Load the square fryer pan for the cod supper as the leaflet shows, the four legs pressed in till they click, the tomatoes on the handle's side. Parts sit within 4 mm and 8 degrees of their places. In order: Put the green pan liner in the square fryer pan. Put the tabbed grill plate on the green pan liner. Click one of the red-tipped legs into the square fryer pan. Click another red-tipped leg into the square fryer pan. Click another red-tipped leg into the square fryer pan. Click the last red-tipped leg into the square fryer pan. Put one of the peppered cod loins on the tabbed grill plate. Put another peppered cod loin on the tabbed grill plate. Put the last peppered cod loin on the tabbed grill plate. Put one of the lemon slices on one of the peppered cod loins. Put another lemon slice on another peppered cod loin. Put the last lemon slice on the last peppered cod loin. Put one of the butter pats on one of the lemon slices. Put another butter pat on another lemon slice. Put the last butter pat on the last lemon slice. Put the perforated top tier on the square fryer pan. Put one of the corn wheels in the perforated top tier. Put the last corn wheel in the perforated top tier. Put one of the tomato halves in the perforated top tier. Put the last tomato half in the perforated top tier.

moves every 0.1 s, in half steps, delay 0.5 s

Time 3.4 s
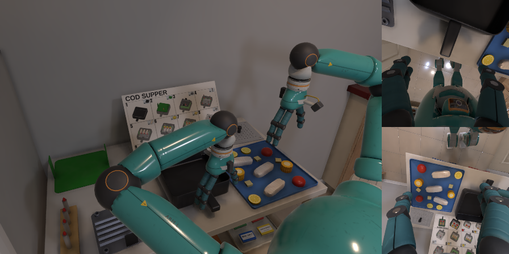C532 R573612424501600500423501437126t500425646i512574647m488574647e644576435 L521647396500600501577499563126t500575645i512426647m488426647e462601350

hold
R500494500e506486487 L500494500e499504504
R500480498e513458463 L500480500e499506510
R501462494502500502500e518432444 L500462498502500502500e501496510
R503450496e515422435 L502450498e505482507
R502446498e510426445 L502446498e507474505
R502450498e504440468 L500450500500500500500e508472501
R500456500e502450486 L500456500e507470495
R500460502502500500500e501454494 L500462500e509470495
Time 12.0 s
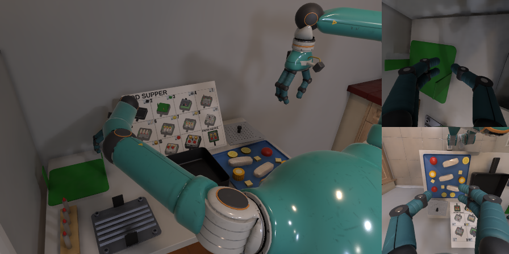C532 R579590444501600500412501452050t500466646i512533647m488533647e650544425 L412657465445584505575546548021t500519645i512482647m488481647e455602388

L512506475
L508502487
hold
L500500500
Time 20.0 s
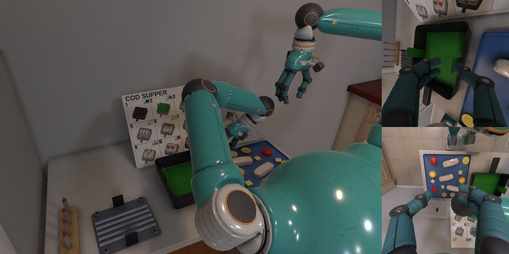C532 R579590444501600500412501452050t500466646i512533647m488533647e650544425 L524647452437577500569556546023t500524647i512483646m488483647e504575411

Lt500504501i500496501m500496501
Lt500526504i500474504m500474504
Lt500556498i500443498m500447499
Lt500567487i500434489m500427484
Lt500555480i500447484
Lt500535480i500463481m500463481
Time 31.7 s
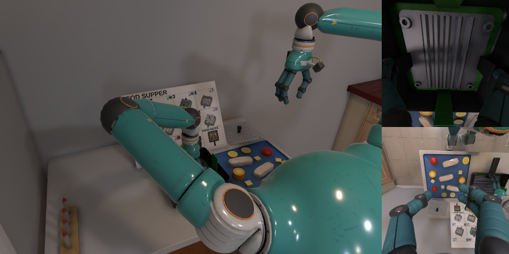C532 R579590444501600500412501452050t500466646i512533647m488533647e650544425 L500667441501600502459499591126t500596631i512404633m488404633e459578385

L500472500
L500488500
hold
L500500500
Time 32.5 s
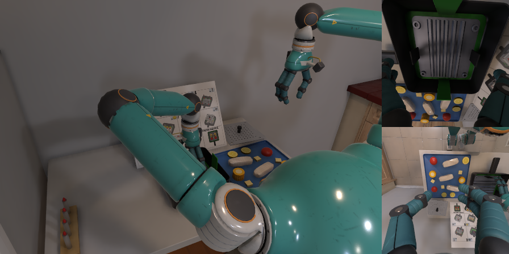C532 R579590444501600500412501452050t500466646i512533647m488533647e650544425 L499654441501600502459499591126t500597630i512404633m488404633e459571381

L478466481498502500500t500489508i500510507m500511507
L459466464498504502500t500488508i500513508m500512508
L444478452498506502500t500488506i500512506m500511506
L437492445496506499500t500489504i500513504m500512504
L433500442496506499500t500491502i500512502m500513502e467504433
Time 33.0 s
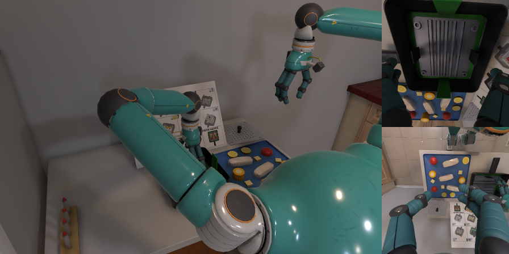C532 R579590444501600500412501452050t500466646i512533647m488533647e650544425 L499652441501600502459499591126t500590636i512410637m488411637e459571381

L433500442496506499500i500513501m500512501
L435500442496506501500i500512500m500512500
L433500442496506501500t500496500i500511500m500511500
L433500442496508501500t500491500i500511500m500511500
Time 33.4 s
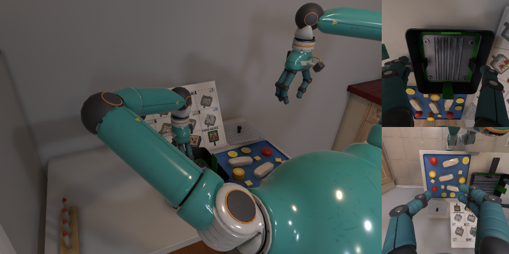C532 R579590444501600500412500452050t500466646i512533647m488533647e650544425 L490646433501600501462500593126t500576645i512425645m488424645e454569371

L435500442498508502500t500490500i500512500m500511500
L435500442498506502500t500490499i500512500m500511500
L435500444496506501500t500491499i500512500m500511500e493512436
L433500444496506499500t500491500i500512500m500512500e497512437
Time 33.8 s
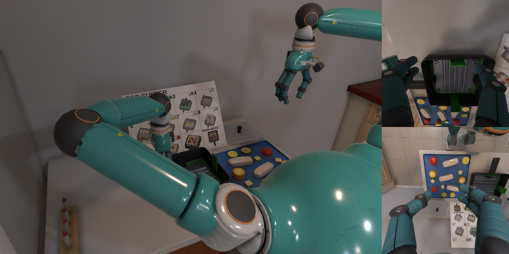C532 R579590444501600500412500452050t500466646i512533647m488533647e650544425 L477646422501600498466502594114t500569646i512439647m488438647e447571356

L435500444496506499500t500491500i500512500m500512500
L435500442496506501500t500490500i500512500m500512500
L433500442496506501500t500490500i500512500m500512500
L435500444498506502500t500490500i500512500m500512500
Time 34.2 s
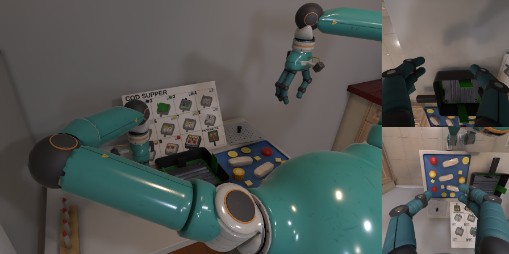C532 R579590444501600500412500452050t500466646i512533647m488533647e650544425 L460646407499600496472503596086t500557646i512454647m488453647e443575340

L435500444498506502500t500489500i500505500m500511500
L435500442496506501500t500488500i500505500m500506500
L433500442496506501500t500488500i500504500m500504500
L433500444498506502500t500488500
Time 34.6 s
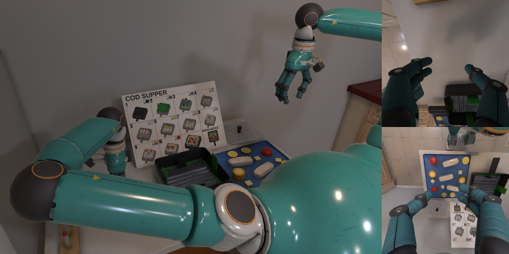C532 R579590444501600500412500452050t500466646i512533647m488533647e650545425 L445646395499600494476506597061t500546646i512468647m488467647e442578326

L437502445497506504500t500496499i500504499m500504499
L446504452496506501500t500488496i500511497m500511497
L455506461496506501500t500497499i500502499m500502499
L473512478t500489497i500506498m500506498
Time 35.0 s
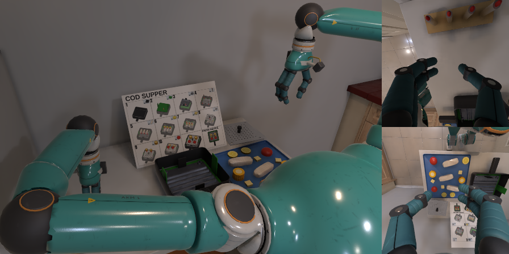C532 R579590444501600500412500452050t500466646i512533647m488533647e650545425 L430646382498600492481508598038t500532646i512477647m488478647e443583314

L489516490t500502502i500494501m500494501
L496510497i500495502
L500504500
Lm500497501
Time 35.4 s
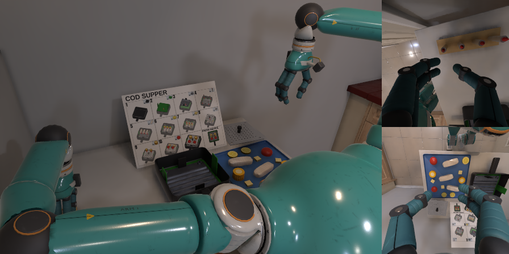C532 R579590444501600500412501452050t500466646i512533647m488533647e650545425 L417647371497599490485510598019t500521644i512485645m488485645e445586307

L500500500i500499500
hold
hold
L500512500
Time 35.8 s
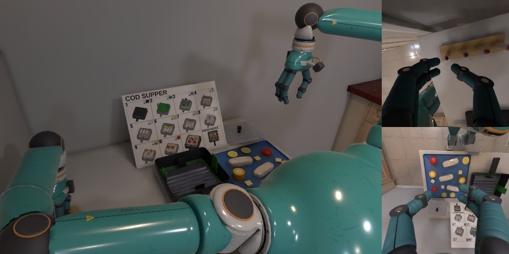C532 R579590444501600500412501452050t500466646i512533647m488533647e650545425 L414649369497599489486510599020t500520645i512482646m488483646e445586306

L500526500
L500536500500502500500
L500540500
L500532500
L500522502
L500512500
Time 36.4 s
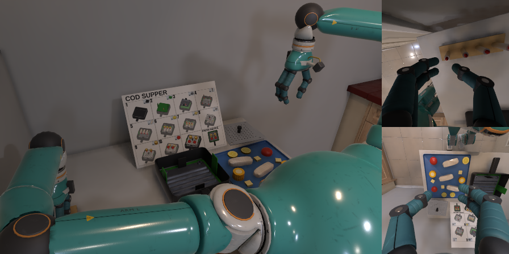C532 R579590444501600500412501452050t500466646i512533647m488533647e650545425 L414650369496599489486510598025t500521645i512480647m488480647e445586306

hold
L500500500
hold
Lt500496500i500504500m500504500
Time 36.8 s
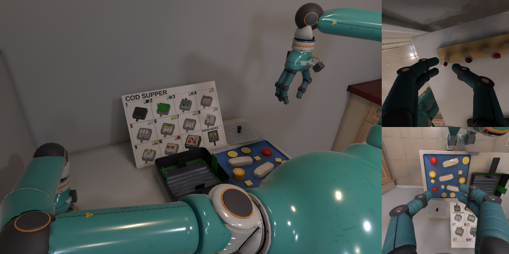C532 R579590444501600500412501452050t500466646i512533647m488533647e650545425 L414657369496599489487510599025t500521645i512480647m488480647e445587307

Lt500495500i500505500m500505500
Lt500495500i500505500m500505500
Lt500495500i500505500m500505500
Lt500495500i500505500m500505500
Lt500495500i500505500m500505500
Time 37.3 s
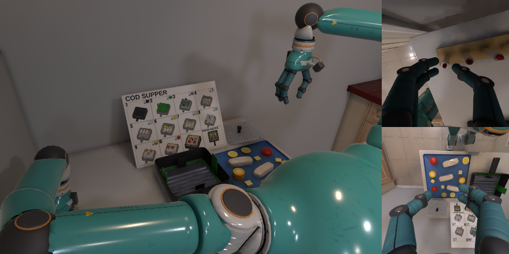C532 R579590444501600500412501452050t500466646i512533647m488533647e650545425 L414660369496599489487510599025t500521645i512480647m488480647e444587307

Lt500495500i500505500m500505500
Lt500501500i500501500m500505500
Lm500505500
Lm500505500
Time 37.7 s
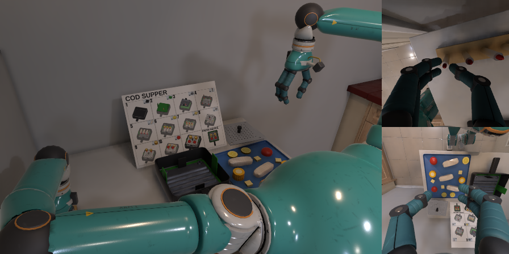C532 R579590444501600500412501452050t500466646i512533647m488533647e650545425 L414659369496599489487510599012t500515645i512486647m488486647e444587307

Lt500488495i500509496m500506497
Lt500478490i500516493m500512493
L500496500t500473485i500522489m500516490
L500480500t500477487i500524489m500512493
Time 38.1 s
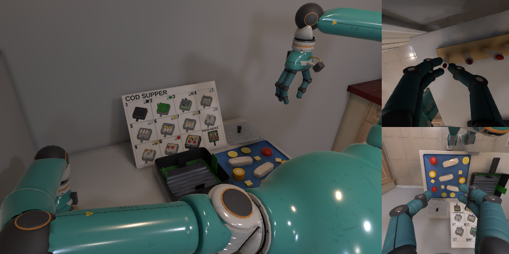C532 R579590444501600500412501452050t500466646i512533647m488533647e650545425 L414659369496599489487510599007t500514646i512487648m488491647e444587307

L500458502t500479488i500525488
L503430505t500485492i500522491m500504498
L510410512t500491496i500517493m500499500
L526412528t500492497i500516494m500499501
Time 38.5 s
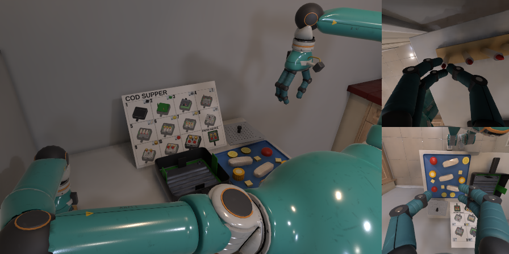C532 R579590444501600500412501452050t500466646i512533647m488533647e650545425 L414659369496599489487510599000t500509644i512487647m488500643e444587307

L546428549498502500500t500489495i500518492m500502499
L560456563498504500500t500486493i500520491m500504498e494474546
L569480572500504500500t500487494i500519492
L572492577500504500500t500489495i500517493m500501499
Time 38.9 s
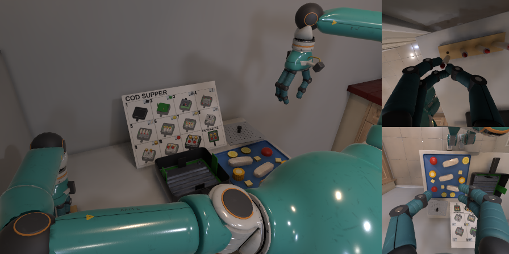C532 R579590444501600500412501452050t500466646i512533647m488533647e650545425 L415648369496599489487510599000t500508644i512486647m488502642e445586306

L574502575498506498500t500491496i500516493m500499500
L574500575500506498500t500492497i500515494m500499501
L572500575502504498500t500491496i500516493m500501500
L572500575502504500500t500492496i500515494m500500501e507472580
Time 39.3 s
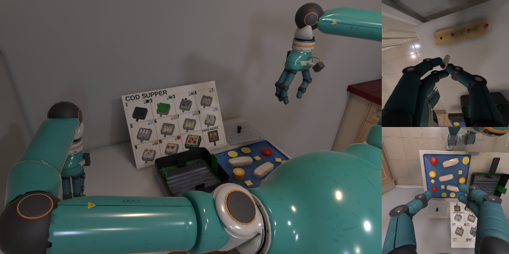C532 R579590444501600500412501452050t500466646i512533647m488533647e650545425 L426634381496599489489510599000t500509644i512486647m488501642e444583312

L574500575500506500500e513470583
L574498577
L572498577502504498500m500500499
L572500575502506498500
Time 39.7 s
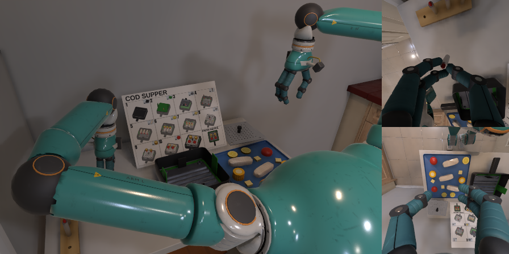C532 R579591444501600500412501452050t500466646i512533647m488533647e650544425 L442634397496599489493511599000t500509645i512486647m488500643e443576327

L572500575500506500500
L574500577500504500500e538484586
L574500577502504500500t500492497e543486581
L572500575502506500500e547494581
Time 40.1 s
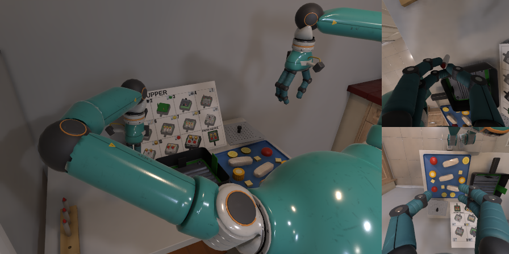C532 R579590444501600500412501452050t500466646i512533647m488533647e650545425 L459634414495599489496511599000t500509645i512487647m488500644e445571346

L572502575e549504582
L572500575500504498500e557504581
L574500575502506498500
L574504575502506500500t500490496i500516494m500501500
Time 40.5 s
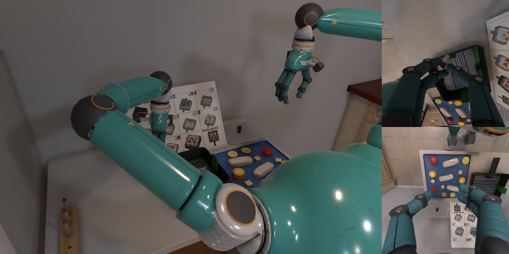C532 R579590444501600500412501452050t500466646i512533647m488533647e650545425 L476634431495599489500511599000t500509645i512487647m488500643e452568365

L573510573502506500500t500487494i500518492m500503499
L560528561t500490496i500516494m500501500
L546546549500504500500t500488494i500518492m500503499
L532558533500504500500t500489495i500517492m500502499
